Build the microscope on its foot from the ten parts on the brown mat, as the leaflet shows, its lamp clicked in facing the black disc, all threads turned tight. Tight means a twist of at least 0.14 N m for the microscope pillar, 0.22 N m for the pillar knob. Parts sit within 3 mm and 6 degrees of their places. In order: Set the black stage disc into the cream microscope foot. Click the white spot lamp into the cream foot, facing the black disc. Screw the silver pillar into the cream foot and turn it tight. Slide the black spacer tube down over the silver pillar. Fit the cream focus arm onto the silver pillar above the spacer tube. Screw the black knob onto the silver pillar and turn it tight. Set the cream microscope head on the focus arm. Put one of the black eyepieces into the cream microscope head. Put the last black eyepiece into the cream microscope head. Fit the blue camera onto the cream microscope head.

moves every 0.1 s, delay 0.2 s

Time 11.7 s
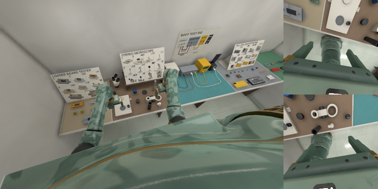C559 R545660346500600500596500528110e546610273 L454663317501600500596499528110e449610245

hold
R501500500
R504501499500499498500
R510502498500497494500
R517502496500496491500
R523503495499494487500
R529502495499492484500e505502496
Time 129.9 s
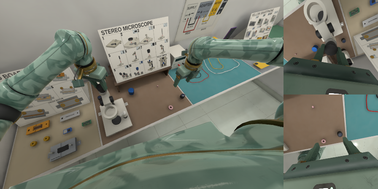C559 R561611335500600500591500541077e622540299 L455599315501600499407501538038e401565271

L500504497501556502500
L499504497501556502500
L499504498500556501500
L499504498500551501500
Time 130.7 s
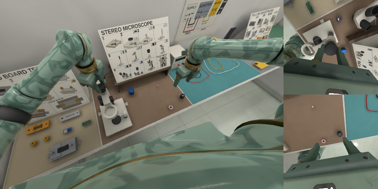C559 R561611335500600500591500541077e622540299 L455599315501600500525500597038e404570271

hold
L499504499500476501513
L499504499501452500500e493491500
L499502500501444500500e492489500
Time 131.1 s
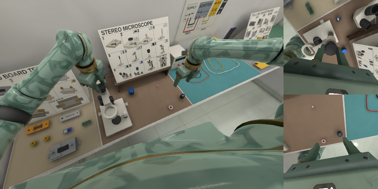C559 R561611335500600500591500541077e622540299 L455599315501600500521500598038e404570271

L500499500501443500500
L500498500501443500500
L500499500500443499500e493484501
L500499500500444499500
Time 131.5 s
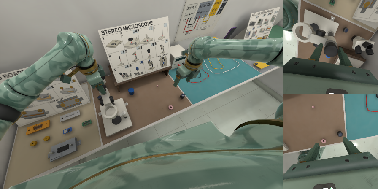C559 R561611335500600500591500541077e622540299 L455600315500600500440500580051e401565271

L500499499501444499500
L500499499501443500500
L500499500500444499500e496486502
L500499500500444499500
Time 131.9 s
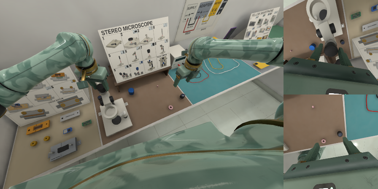C559 R561611335500600500591500541077e622540299 L455601315500600500400500506051e398557272

L500499500500444499500
L500499500501443499500
L500500499501443499500
L500499499500444499500e499488501
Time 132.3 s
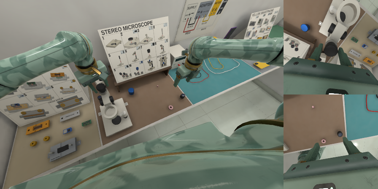C559 R561611335500600500591500541077e622540299 L455600315500600500431500427051e397550273

L500499500500443499500
L500500500500443499500
L500499500500444499500
L500499500500444499500
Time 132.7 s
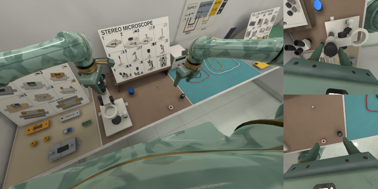C559 R561611335500600500591500541077e622540299 L455600315500600500512500401051e396543273

L500499499500443499500
L500499499500443499500
L500499500500444499500
L501500500500444499500
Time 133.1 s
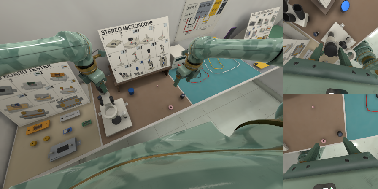C559 R561611335500600500591500541077e622540299 L455600315500600500583500445051e396536273

L501500499500444499500e503488501
L500499499501444499500
L500499500501448499500
L500499500500468499500
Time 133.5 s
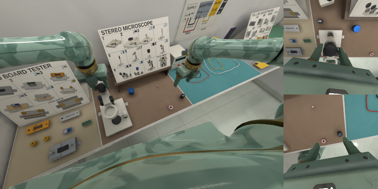C559 R561611335500600500591500541077e622540299 L455600315500600500596500528051e397530274

L500499500500488500500
hold
L500500499
hold
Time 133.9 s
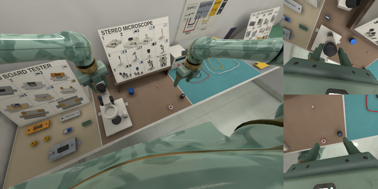C559 R561611335500600500591500541077e622540299 L455600315500600500577500563051e398525274

hold
L500499499500505500460
L500499499500512500460
L500500500500529500460
L501500500499546501490
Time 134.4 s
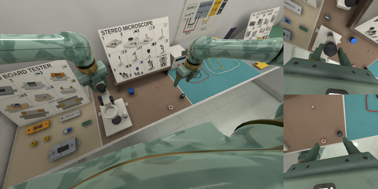C559 R561611335500600500591500541077e622540299 L455600315500600500579500561049e398526274

L501500500499553501490
L501500500500555501490
L500500500500555502500
L500500500500554502500
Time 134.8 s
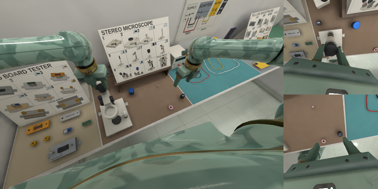C559 R561611335500600500591500541077e622540299 L455600315501600500600499495039e397530274

L500501500500554502500
L500501500500554502500
L500501500501554502500e501517500
L500501500501554502500
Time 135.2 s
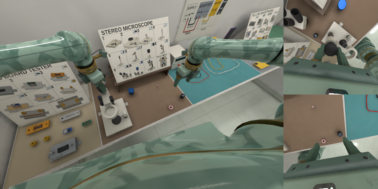C559 R561611335500600500591500541077e622540299 L455600315502600499563498423039e396537273

L500501500501554502500
L500501500501554502500
L500501500501554501500
L500501500501554501500e502518499
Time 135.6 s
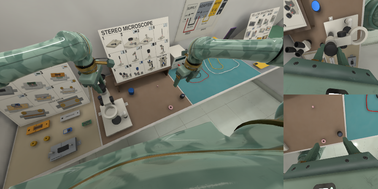C559 R561611335500600500591500541077e622540299 L455600315501600499486499401039e396544273

L501501500501555501500
L500501500501554501500
L500501499501554501500
L500501499501554501500
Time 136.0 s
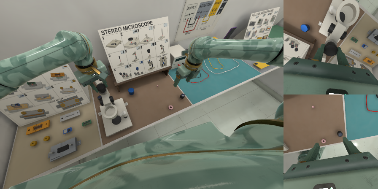C559 R561611335500600500591500541077e622540299 L455600315501600499417500444039e397550273

L500501499500555501500e505519498
L500501499500554501500
L500502499501554501500
L500502499500554501500
